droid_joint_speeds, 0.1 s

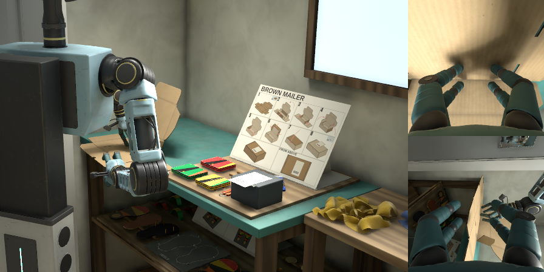R joints -24 21 -37 107 3 5 -2, 359 15 869, 74 66 -17, 12 12 99, 52, tips 18 -34 131, 19 34 131, -19 34 131, -19 -34 131. L joints 66 11 -80 46 70 -58 -92, 634 64 874, 26 -20 -94, 61 80 0, 45, tips 19 32 131, 19 -29 130, -19 -31 131, -19 31 131. Torso joints 772. Base. Camera -1336 -968 1561, 90 34 -28, 35 -94 2

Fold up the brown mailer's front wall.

[0.31, -0.43, -0.07, -0.08, -0.06, -0.54, -0.05, 0.51, 0.000, 0.000, 0.000, 0.000, 0.000, 0.000, 0.000, 0.000, 0.000, 0.000, 0.000, 0.000, 0.00, 0.02, 0.00, 0.04, -0.01, -0.01, 0.02, 0.55, 0.000, 0.000, 0.000, 0.000, 0.000, 0.000, 0.000, 0.000, 0.000, 0.000, 0.000, 0.000, -0.002, 0.000, 0.000, 0.00]
